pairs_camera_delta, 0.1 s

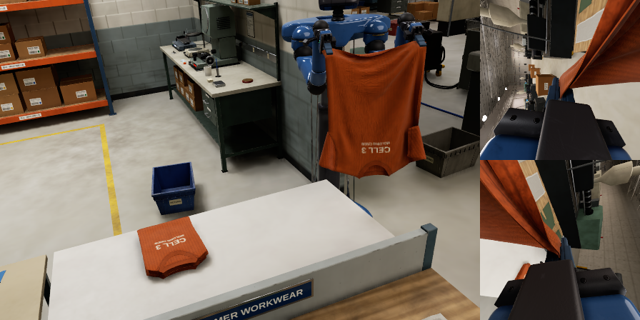R 402 -477 1798, 4 75 -66, -7 -66 -75, 7. L 815 -510 1787, 4 75 -67, 7 66 75, 7. Base. Camera 2022, -8 -89 -45

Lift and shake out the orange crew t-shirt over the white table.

R: position x=+0 y=+0 z=+0 rotation rx=+0.0 ry=+0.1 rz=-0.1 grip=-7 | L: position x=+0 y=+0 z=+0 rotation rx=-0.1 ry=+0.1 rz=+0.0 grip=-7 | base forward=+0 left=+0 turn_left=+0.0
